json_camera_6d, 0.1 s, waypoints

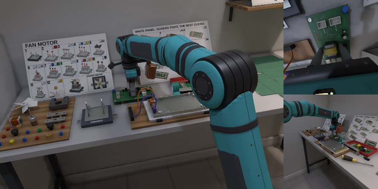R -45 -20 1095, 8 86 50, -16 -48 86, 51. Camera 566, -8 -86 -50
{"arm": {"position": [-0.045, -0.020, 1.095], "rotation": [-0.983, 0.149, -0.104, -0.164, -0.482, 0.861], "gripper": 0.051}}

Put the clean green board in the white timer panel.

{"arm": {"position": [-0.045, -0.021, 1.095], "rotation": [-0.983, 0.152, -0.101, -0.163, -0.480, 0.862], "gripper": 0.011}}
